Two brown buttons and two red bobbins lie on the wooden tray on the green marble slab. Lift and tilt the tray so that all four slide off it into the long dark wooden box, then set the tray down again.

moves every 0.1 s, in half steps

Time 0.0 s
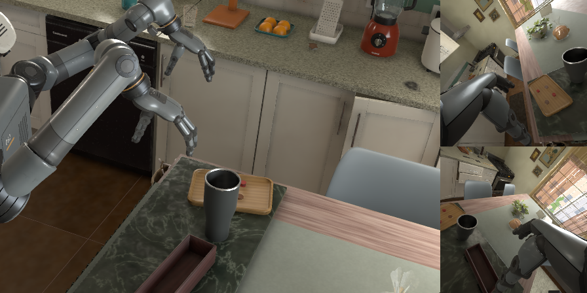C534 R488699548500600501600500494096t517487622i529606624m506607625r482607621e414704499 L500720667500600500400500506096t517513622i529394623m506393625r482393621e429730721

hold
R500496500 L500496500
R500486500e500486500 L500484500e500486500
R500472500e500470498 L500470500e500470500
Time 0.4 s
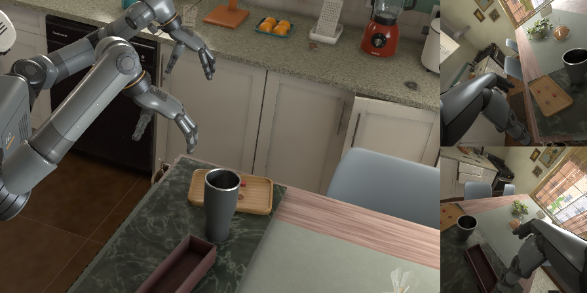C534 R489697548500600501600500494096t517487622i529606624m506607625r482607621e415703499 L500718667500600500400500506096t517513622i529394623m506393625r482393621e429729721

R498458500e500458498 L498458500e498458502
R498448500e500452502 L498450500e500452500
R498444500e503452506 L498444500e504452496
R500454500e502458502 L500454500e504458498
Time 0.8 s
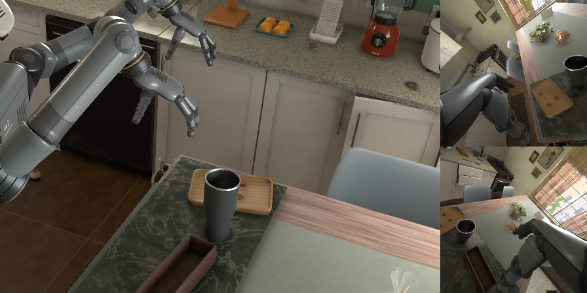C534 R488686548500600501600500494096t517487622i529606624m506607625r482607621e415693500 L500706667500600500400500506096t517513622i529394623m506393625r482393621e430719721

R500458500e500458500 L502460500e500460500
R500460500e500458500 L502460500e500458500
R500460500e500460500 L498460500e498460500
R500460500e500460500 L498460500e500460500
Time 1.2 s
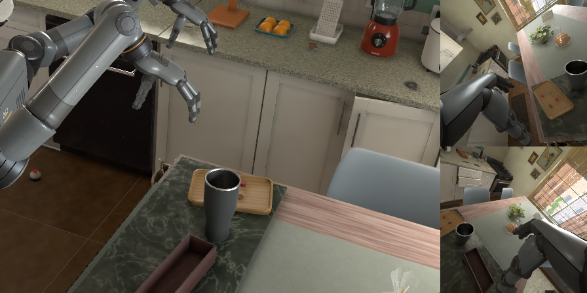C534 R489677548500600501600500494096t517487622i529606624m506607625r482607621e415684500 L500698667500600500400500506096t517513622i529394623m506393625r482393621e430710721

R498460500e500460500 L498460500e500460500
R500460500e500460500 L500460500e500460500
R500460500e500460500 L500460500e500460500
R500468500e498464496 L500468500e498464502
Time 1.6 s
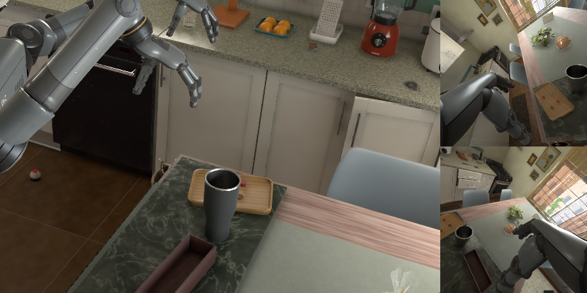C534 R488668548500600501600500494096t517487622i529606624m506607625r482607621e415675500 L500689667500600500400500506096t517513622i529394623m506393625r482393621e430701721

R500480500e495472494 L500480500e494474505
hold
hold
R500500500
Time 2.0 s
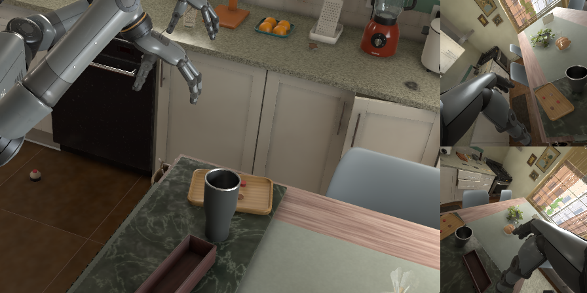C534 R488667548500600501600500494096t517487622i529606624m506607625r482607621e414672499 L500688667500600500400500506096t517513622i529394623m506393625r482393621e429698721

hold
hold
L501506492500500498500t500496501i500504501m500504500r500505500e494498505
L504518483500500496500t500491502i499509501m500510500r501510500e491496507
